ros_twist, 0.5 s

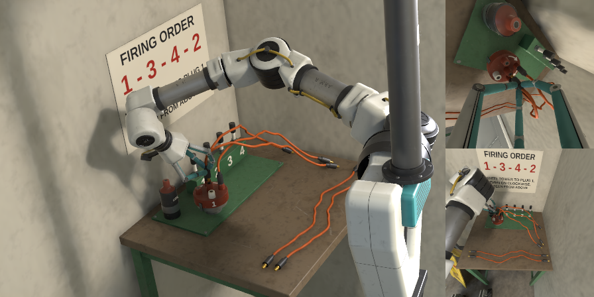R 627 -368 154, -15 -65 -74, -6 -74 67, 9, tips 0 -12 198, 11 4 199, -9 3 199. Base. Camera -255 1058 1125, 44 -76 -48, -89 -43 -13

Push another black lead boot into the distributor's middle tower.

twist: {linear: {x: 0.002, y: -0.001, z: -0.015}, angular: {x: 0.00, y: 0.00, z: 0.00}}
gripper: {position: 0.000}
thumb: {thumb_x: 0.000, thumb_y: 0.000, thumb_z: 0.000}
index: {index_x: 0.000, index_y: 0.000, index_z: 0.000}
middle: {middle_x: 0.000, middle_y: 0.000, middle_z: 0.000}
cmd_vel: {linear: {x: 0.000, y: 0.000}, angular: {z: 0.000}}
